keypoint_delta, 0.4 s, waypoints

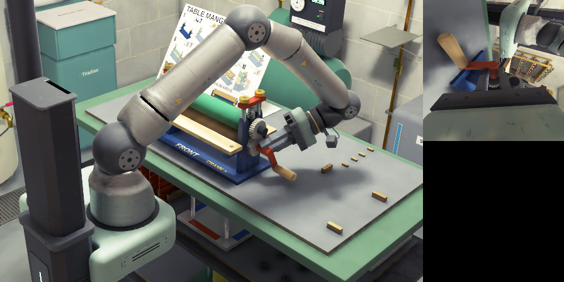R 157 799 1372, -87 46 -18, -37 -85 -38, 21. Base. Camera 904, 1 50 87, 100 -2 0

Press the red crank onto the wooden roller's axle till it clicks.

R500499500506513505495488494 B500500500
